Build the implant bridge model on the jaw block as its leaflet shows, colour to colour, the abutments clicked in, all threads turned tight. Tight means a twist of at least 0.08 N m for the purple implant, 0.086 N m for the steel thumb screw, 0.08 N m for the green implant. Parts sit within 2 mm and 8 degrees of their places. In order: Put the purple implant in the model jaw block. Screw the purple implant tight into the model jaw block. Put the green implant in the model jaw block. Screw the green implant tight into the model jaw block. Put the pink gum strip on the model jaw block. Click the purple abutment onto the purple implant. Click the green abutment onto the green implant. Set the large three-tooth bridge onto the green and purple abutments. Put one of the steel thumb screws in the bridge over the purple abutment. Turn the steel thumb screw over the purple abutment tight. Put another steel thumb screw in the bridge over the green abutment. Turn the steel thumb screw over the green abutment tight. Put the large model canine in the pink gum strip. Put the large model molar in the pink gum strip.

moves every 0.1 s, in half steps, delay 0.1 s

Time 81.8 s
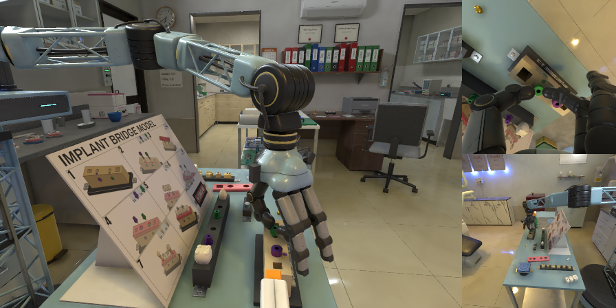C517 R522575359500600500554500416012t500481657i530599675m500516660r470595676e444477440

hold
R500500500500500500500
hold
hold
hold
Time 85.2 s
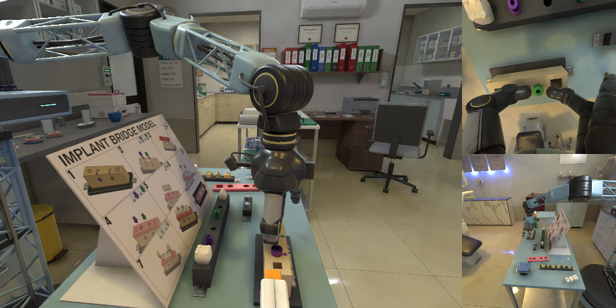C517 R522575359500600500525500597026t500475658i530622659m500523660r470625657e444468436

R500498500500426500500e499490496
R499498498500430500500
R500500500500456500500
hold
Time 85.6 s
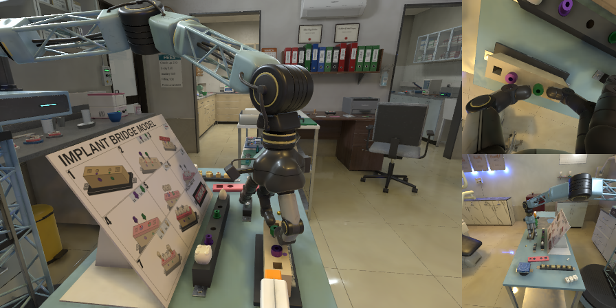C517 R522575359500600500471500596026t500475658i530624657m500523660r470625657e444466435

hold
hold
R497498500500502500500t500502500m500498500
R499498498500504500500t500505500m500495500
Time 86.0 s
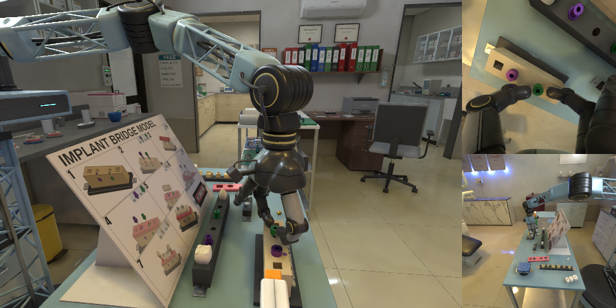C517 R522575360500600500465500593026t500475658i530624657m500523660r470625657e444465435

R500500500500510500500m500495500
R500500500500520500500t500504500m500495500
R500500500500542500500t500498500m500495500e499512508
R498500501500562500500m500495500
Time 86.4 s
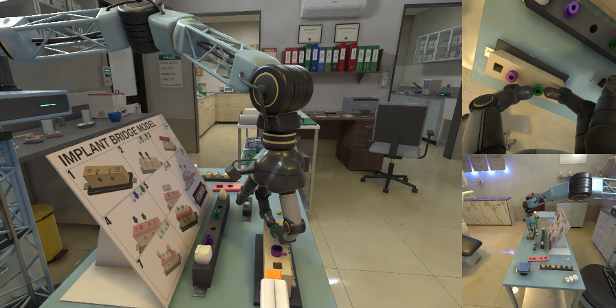C517 R522575359500600500476500597016t500478658i530624657m500518661r470625657e444466436

R498502501500572500500t500501499m500497498r500499501e502516506
R502500499500574500500t500505498i500496503m500495497r500493506
R502502499500574500500t500507497i500492507m500492495e501516504
R502500499502574499500i500490508r500492506
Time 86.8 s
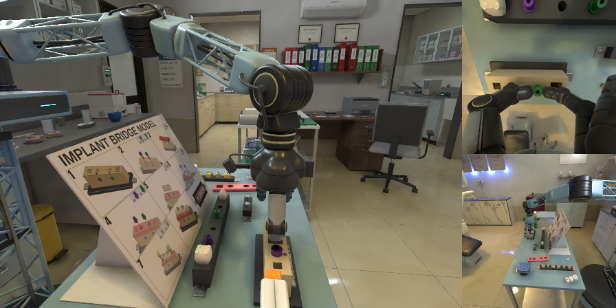C517 R522575360500600500523500597015t500478657i530623659m500516660r470623658e444468437

R500500500502572499500t500506498i500493506m500491496r500492506e501514504
R500500500500572500500i500494504r500492506
R500502500500574500500i500495503r500492505
R502500499500574500500i500497502r500492505e500510503
